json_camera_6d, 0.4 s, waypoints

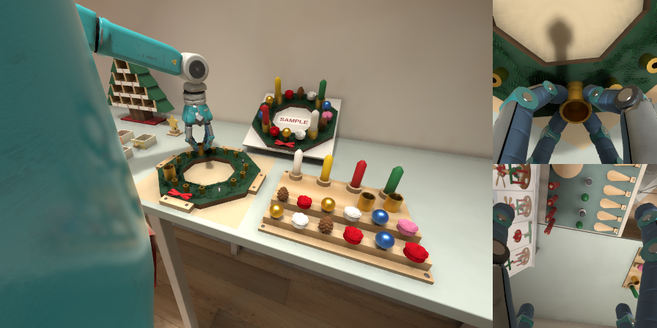R 512 -51 -99, 0 86 51, -55 -43 72, 126, tips 0 -73 123, 72 0 123, 0 72 123, -72 0 123. L -140 -58 635, -1 86 52, -47 45 -76, 22, tips 0 19 123, 18 0 123, 0 -17 123, -18 0 124. Base. Head 57 31. Camera 313, 0 -86 -51
{"right": {"position": [0.512, -0.051, -0.099], "rotation": [-0.835, 0.283, -0.472, -0.551, -0.429, 0.716], "gripper": 0.126, "thumb": [0.000, -0.073, 0.123], "index": [0.072, 0.000, 0.123], "middle": [0.000, 0.072, 0.123], "ring": [-0.072, 0.000, 0.123]}, "left": {"position": [-0.140, -0.058, 0.635], "rotation": [0.884, 0.246, -0.397, -0.467, 0.453, -0.759], "gripper": 0.022, "thumb": [0.000, 0.019, 0.123], "index": [0.018, 0.000, 0.123], "middle": [0.000, -0.017, 0.123], "ring": [-0.018, 0.000, 0.124]}, "base": [0.000, 0.000, 0.000], "head": [0.988, 0.540]}

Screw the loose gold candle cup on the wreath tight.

{"right": {"position": [0.512, -0.051, -0.099], "rotation": [-0.835, 0.284, -0.472, -0.551, -0.429, 0.716], "gripper": 0.126, "thumb": [0.000, -0.073, 0.123], "index": [0.072, 0.000, 0.123], "middle": [0.000, 0.072, 0.123], "ring": [-0.072, 0.000, 0.123]}, "left": {"position": [-0.139, -0.059, 0.634], "rotation": [0.962, 0.147, -0.230, -0.273, 0.493, -0.826], "gripper": 0.029, "thumb": [0.000, 0.023, 0.123], "index": [0.022, 0.000, 0.123], "middle": [0.000, -0.021, 0.124], "ring": [-0.022, 0.000, 0.124]}, "base": [0.000, 0.000, 0.000], "head": [0.975, 0.540]}
